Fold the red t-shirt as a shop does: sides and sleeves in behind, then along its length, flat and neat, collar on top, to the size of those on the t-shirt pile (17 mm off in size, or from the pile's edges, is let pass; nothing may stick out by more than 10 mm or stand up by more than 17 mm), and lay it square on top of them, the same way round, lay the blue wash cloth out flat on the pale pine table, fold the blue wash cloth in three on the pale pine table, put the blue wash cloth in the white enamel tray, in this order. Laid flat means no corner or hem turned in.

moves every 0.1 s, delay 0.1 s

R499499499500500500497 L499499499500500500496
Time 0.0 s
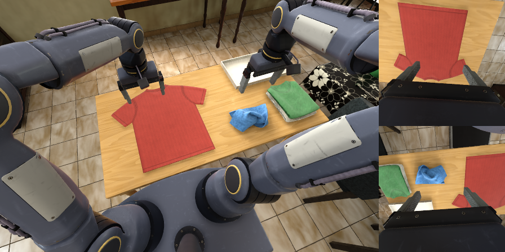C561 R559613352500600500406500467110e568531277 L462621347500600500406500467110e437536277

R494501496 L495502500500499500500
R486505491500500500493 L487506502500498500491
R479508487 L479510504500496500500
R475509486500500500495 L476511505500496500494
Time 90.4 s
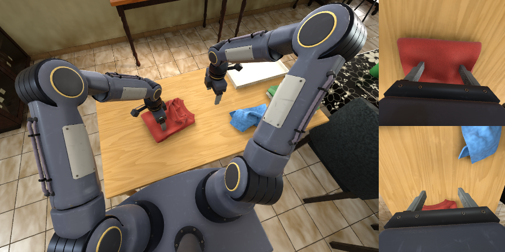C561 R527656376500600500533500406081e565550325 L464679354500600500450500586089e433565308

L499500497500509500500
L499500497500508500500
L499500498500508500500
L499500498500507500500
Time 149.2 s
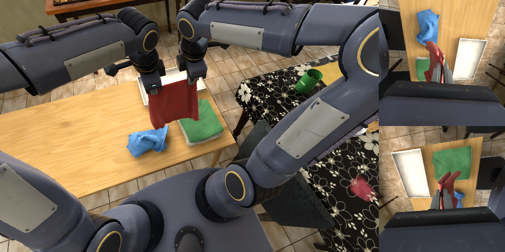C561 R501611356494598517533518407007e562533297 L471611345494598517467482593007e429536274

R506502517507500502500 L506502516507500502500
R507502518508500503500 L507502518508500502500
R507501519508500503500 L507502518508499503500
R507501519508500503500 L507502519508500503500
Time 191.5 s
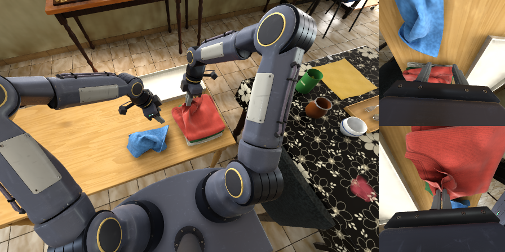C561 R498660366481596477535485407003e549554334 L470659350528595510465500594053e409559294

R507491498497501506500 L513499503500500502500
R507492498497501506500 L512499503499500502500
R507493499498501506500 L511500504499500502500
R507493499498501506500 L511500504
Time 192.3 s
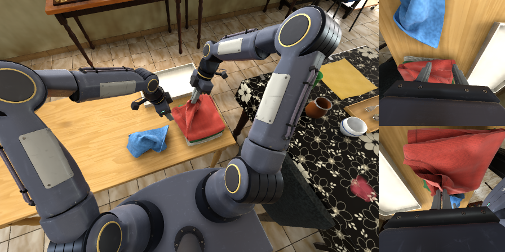C561 R504655366466590472534484407003e560554331 L479659353523597509466500594053e419560300

L504499500500500501500
hold
L500500499500500500500
R500499499
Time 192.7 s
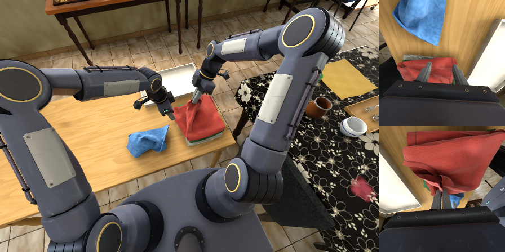C561 R505654366463589472534484407003e562555331 L480659354522597509465500594053e421560301

L500500499
L505502501
L509506503500500501497
L512509505
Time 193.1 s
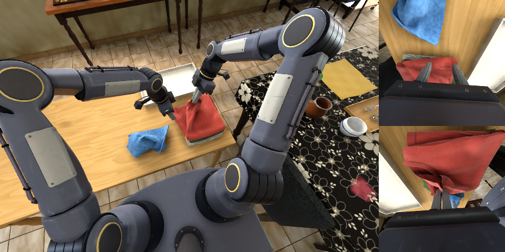C561 R505654366464589472534484407003e562555331 L482660355523597508465500594053e421561302

L512510505499500502500
L511511503
L508510503500500502500
L504509501
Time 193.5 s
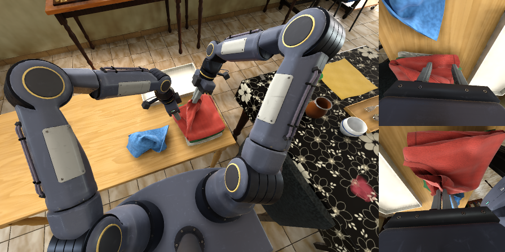C561 R505654366464589472534484407003e562555331 L486665356520598507465500594050e427564306

L502508500
L500507499
L500506499
L500505499
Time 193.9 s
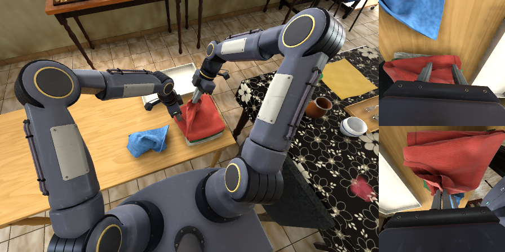C561 R505654366463589472534484407003e562555331 L487668357519598507465500594050e429566308

L500503499
L501501500
L503500500
L505500500
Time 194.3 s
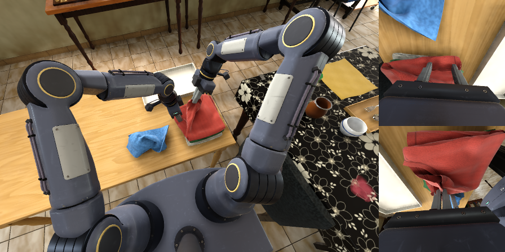C561 R505654366464589472534484407003e562555331 L488669357519598507466500594050e430567309

L505499500
L504500501
L504500501
L505500501
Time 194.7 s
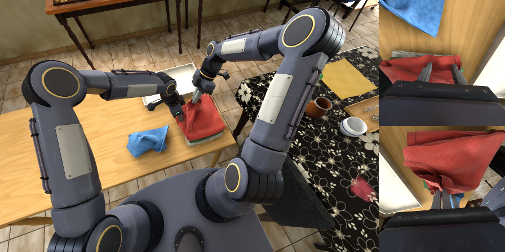C561 R505654366464589472534484407003e562555331 L489669358519598507465500594050e431567309

L505500501
L505500500
L505500500
L505500501
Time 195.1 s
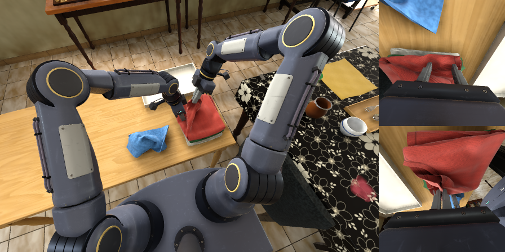C561 R505654366464589472534484407003e562555331 L491669359519598507465500594050e433568310

L504500501
hold
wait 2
L500498499
L501495499
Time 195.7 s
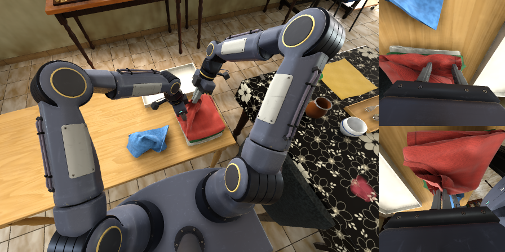C561 R505654366464589472534484407003e562555331 L493669359519598507466500594050e434568310

L501493500
L500492500
L498491499
L497491498
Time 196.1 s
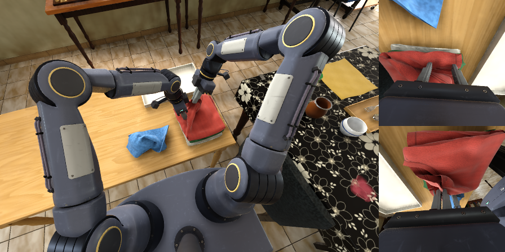C561 R505654366463589472534484407003e562555331 L493667359519598507465500594050e434567310

L495491497
L494492497
L494493497
L495495497
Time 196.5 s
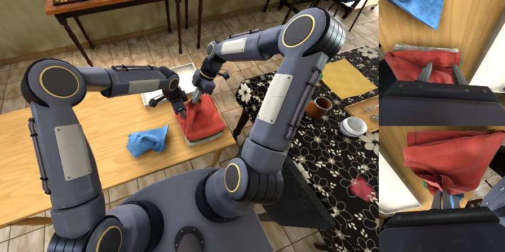C561 R505654366463589472534484407003e562555331 L492664359519598507466500594050e432565308

hold
hold
hold
L498501498
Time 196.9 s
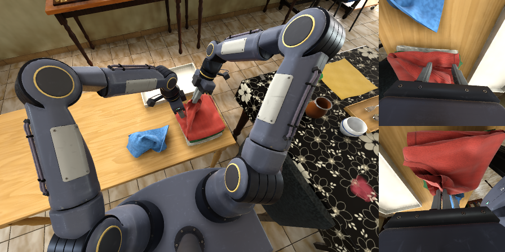C561 R505654366463589472534484407003e562555331 L491663358519598507465500594050e431564307

L497504496500500500496
L496506495
L497508496
L497508498
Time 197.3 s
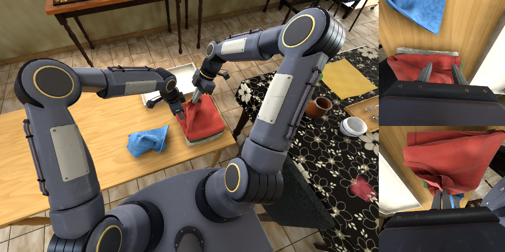C561 R505654366463589472534484407003e562555331 L490665357519598507465500594050e431565307

L499508499
L500507499
L501506499
L502504500
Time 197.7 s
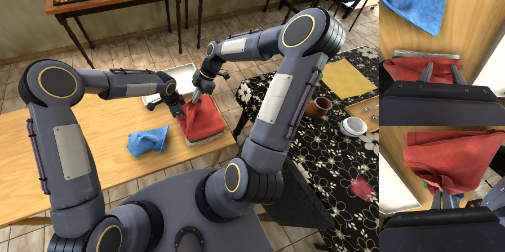C561 R505654366463589472534484407003e562555331 L489668357519598507465500594046e431566308

L504501501
L505499501
L505499500
L505499500
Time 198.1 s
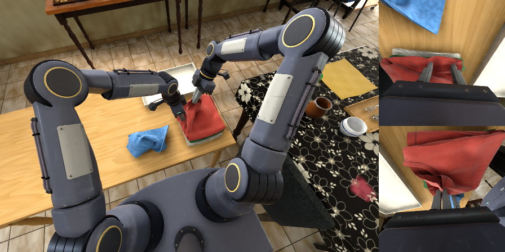C561 R505654366463589472534484407003e562555331 L491669358519598507465500594046e432567309

L504499501
L504499501
L503500500
L503500500
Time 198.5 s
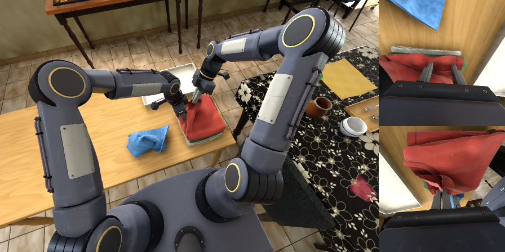C561 R505654366463589472534484407003e562555331 L493669358519598507466500594046e434568310

L503499500
L503499500
L503499500
L502498500
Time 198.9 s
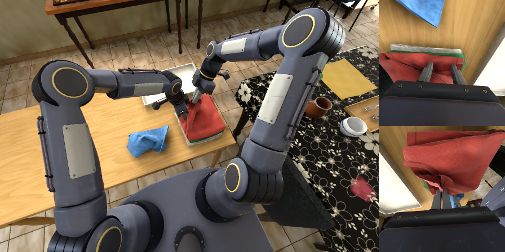C561 R505654366463589472534484407003e562555331 L494669359519598507466500594046e435568310

L502496500
L501493500
L501491499
L499491499
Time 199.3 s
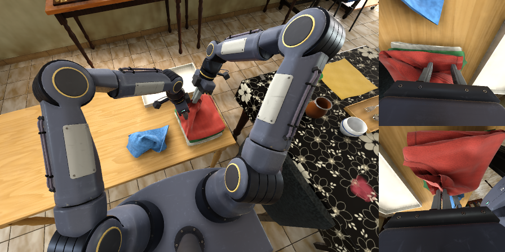C561 R505654366463589472534484407003e562555331 L495667359519598507466500594046e435568310

L497491498
L493491497
L490490495
L487489494e485495494
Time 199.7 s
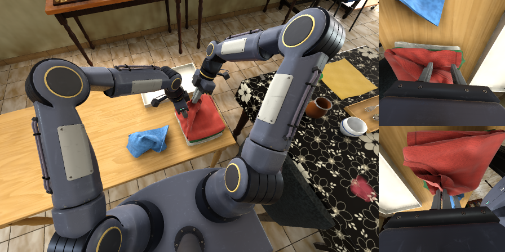C561 R505654366463589472534484407003e562555331 L494664359519598507465500594046e434566308

L485488493e483494493
L481488493e483492491
L481488492
L487492494
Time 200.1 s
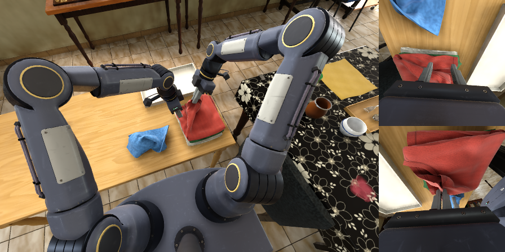C561 R505655366463589472534484407003e562555331 L487659356519598507465500594046e428563305

hold
hold
L500499499
hold
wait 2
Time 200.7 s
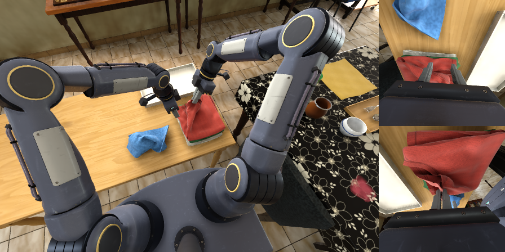C561 R505655366464589472534484407003e562555331 L485658355519598507465500594046e426561303

L499499499
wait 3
L494498497
L488496495
R499499499 L483494493500500501500
L480494493499500502500
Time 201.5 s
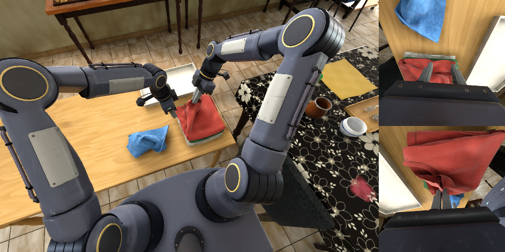C561 R505655366463589472534484407003e562555331 L482657354519598507466500594046e424560302

R497499499501500499500 L478494492499500502500
R495500499501500497500 L477493492499500502500
R494500498501499496500 L476493491
R493500498502499496500 L476493492499500502500
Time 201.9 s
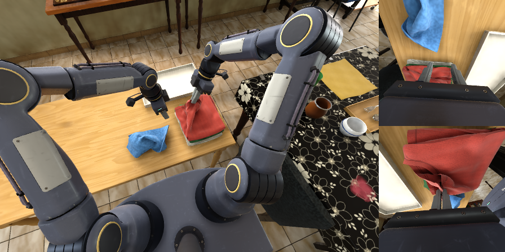C561 R504655366466590472534484407003e561555331 L473654351516598506466500594046e419557298

R492500498502499496500 L477493492
R492500498502499495500 L480494493500500502500
R491501499502499494500 L482495494500500502500
R491501499502499494500 L486496494
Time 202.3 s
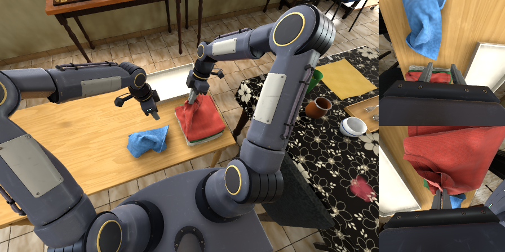C561 R501655366472592474535484407003e557554332 L464652349514599506466500594046e415554293

R491501498502499494500 L491497496
R490501498503499494500
R490501499503499494500
R490502499503499494500
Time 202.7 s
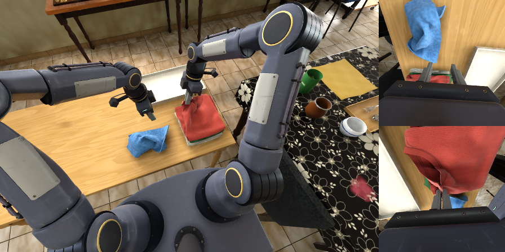C561 R496656366482596477535485407003e549553332 L461651348513599505466500594046e413553290

R490503498502499494500
R489505498502499494500
R489506498503499494500
R490508499503499493500
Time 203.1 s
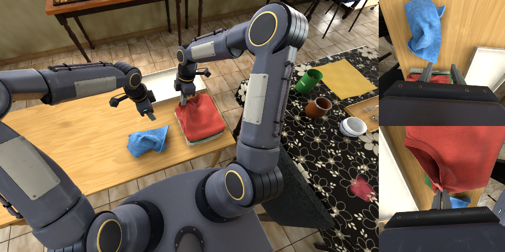C561 R492658365490598480535485407003e542553333 L461651348513599505466500594046e413553290

R491509499502499494500
R492509499502499495500
R494509499502500495500
R495509499502500495500
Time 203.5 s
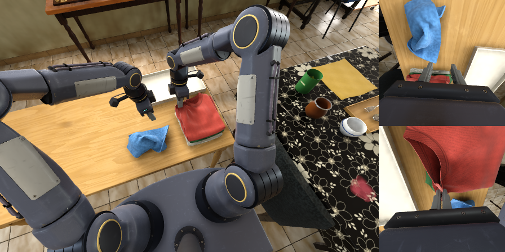C561 R489662365499599483534484407003e535555335 L461651348513599505466500594046e413553290

R496510500502499496500
R497511500502499497500
R497511500501500497500
R498509501501500498513
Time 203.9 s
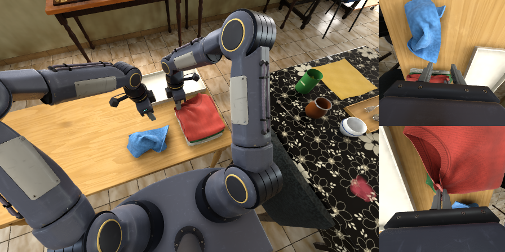C561 R487666365504599485534485407003e531557336 L461651348513599505466500594046e413553290

R498506502
R498502504500500500527
R497500506
R497499507500500500519
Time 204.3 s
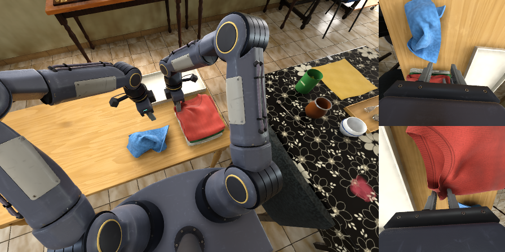C561 R486669367505599485534484407030e529559337 L461651348513599505466500594046e413553290

R497499507
R498499506
R499500504
R500499501
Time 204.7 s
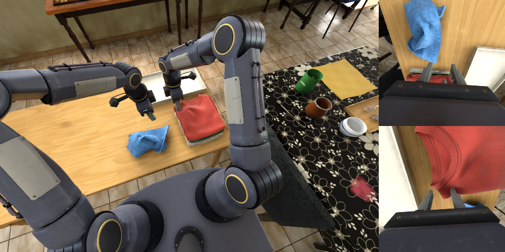C561 R485669370505599485534484407045e528561338 L461651348513599505466500594046e413553290

R500497499
R500494499
R500492499
R500490499
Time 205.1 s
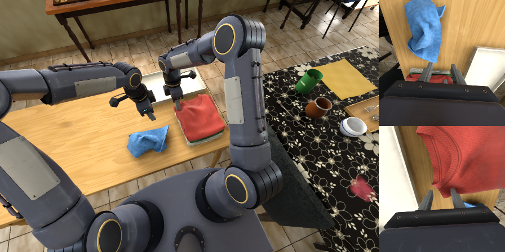C561 R485667370505599485534484407045e528560338 L461651348513599505466500594046e413553290

R500488499
R501487499501500501500
R505486500503500502500
R510486500503500504503
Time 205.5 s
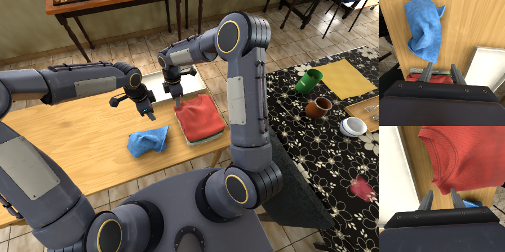C561 R485663370504599486534485407045e529558337 L461651348513599505466500594046e413553290

R517485501504500504500
R523485500504500504504
R527484500504500504500
R531484500503500504505
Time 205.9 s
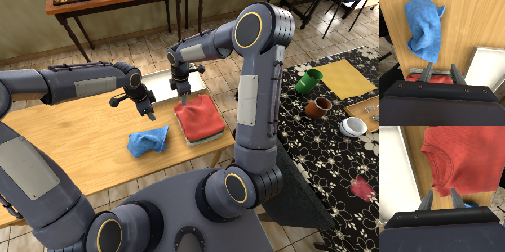C561 R493657371499600492535493407045e537552332 L461651348513599505466500594046e413553290

R532485500503500504500
R532487501503501503500
R530488500502501503500
R525490500501500502500
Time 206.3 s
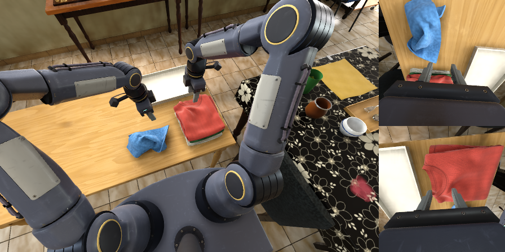C561 R506651372493600496534498406050e548546326 L461651348513599505466500594046e413553290

R515494499501500501500
hold
hold
hold
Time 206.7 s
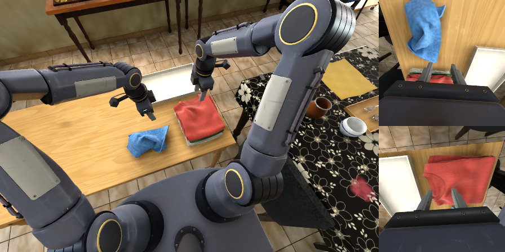C561 R511649372492600497534500406050e553544322 L461651348513599505466500594046e413553291

R505500501500500501500 L508499504
R510500502 L516499509499500499500
R515501504499500502500 L522499513499500498500
R516502504499500502500 L523500515500500497500
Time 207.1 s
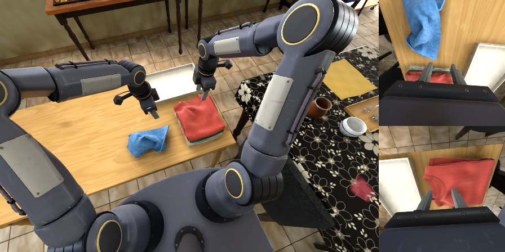C561 R514650373490599496535500406050e556545322 L466651351515599504466501594046e416555294

R518502504499500502500 L526500516500500497500
R519502505499500502500 L527500516500499497500
R521503505499500503500 L528499517500499497500
R522503505499500503500 L528500518499500497500
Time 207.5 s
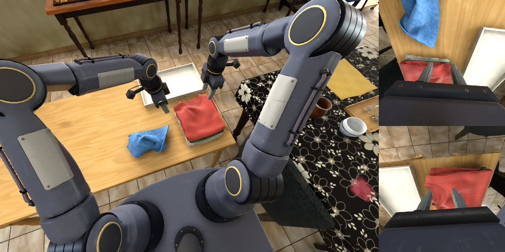C561 R521651375487599495535500406050e559546322 L476651358518598504465503594046e420559299

R523503506500500503500 L529500518499500497500
R523503506499500503500 L529500518500500496500
R523503506499500503500 L529500517500500496500
R523503506499500503500 L528501517500500496500
